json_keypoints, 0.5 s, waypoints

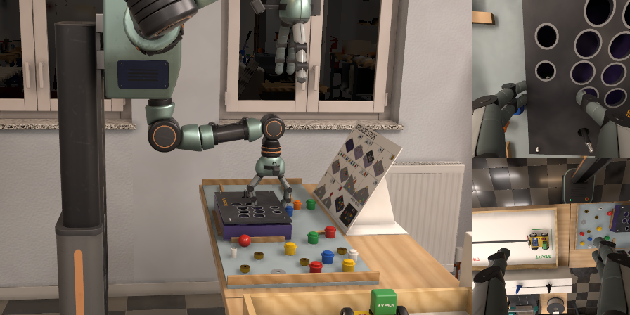R 330 -400 534, 0 0 -100, 0 100 0, 126, tips 0 -75 146, 12 74 147, -12 74 147. L 416 234 71, 0 -2 -100, -100 0 0, 72, tips 0 46 146, 12 -43 147, -12 -43 146. Base. Camera 69 -1576 649, 13 96 -23, 99 -13 2
{"right": {"points": [330.2, -400.1, 653.9, 330.0, -473.1, 533.9, 329.9, -327.0, 533.9], "thumb": [0.0, -74.9, 145.6], "index": [11.5, 73.6, 146.7], "middle": [-11.5, 73.6, 146.7]}, "left": {"points": [416.2, 236.0, 190.6, 369.9, 233.7, 70.8, 462.1, 233.4, 70.6], "thumb": [0.0, 46.5, 145.5], "index": [11.5, -42.7, 146.5], "middle": [-11.5, -42.8, 146.5]}, "base": [0.0, 0.0, 0.000]}

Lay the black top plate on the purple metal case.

{"right": {"points": [330.2, -400.0, 653.9, 329.9, -473.0, 533.9, 329.9, -326.9, 534.0]}, "left": {"points": [417.0, 235.9, 183.8, 370.2, 233.2, 64.1, 462.4, 233.0, 63.6], "thumb": [0.0, 47.8, 145.4], "index": [11.5, -43.7, 146.6], "middle": [-11.5, -43.8, 146.5]}}
